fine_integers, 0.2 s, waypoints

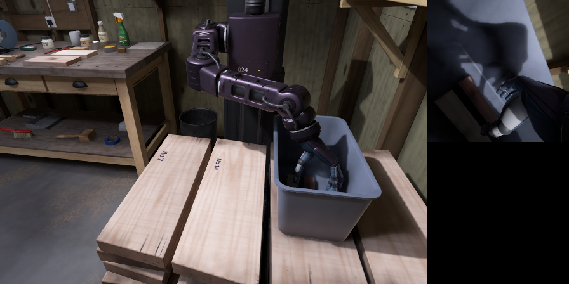R 550 181 854, 31 -16 -94, 3 99 -16, 64, tips 13 1 104, 18 78 105, 3 78 105, -11 79 102, -23 78 91. Camera 1044 52 1262, -83 -18 -53, -19 98 -3
55012,18093,85389,102,28129,-2329,6441,1286,108,10426,1787,7824,10524,332,7794,10545,-1052,7864,10195,-2302,7754,9081

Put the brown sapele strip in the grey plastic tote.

55083,17476,90327,177,28229,-1070,6578,1291,-4,10402,1782,7890,10515,300,7844,10538,-1049,7938,10185,-2320,7983,9004
